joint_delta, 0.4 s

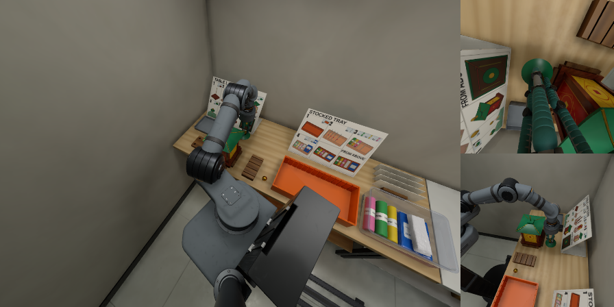R joints 7 63 68 61 -15 59 24, 385 -476 99, 1 -1 -100, -94 34 -1, 25. Torso joints 861. Camera -13 116 883, 37 -42 -83, -75 -67 0

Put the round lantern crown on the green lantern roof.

R543450372514451644462490
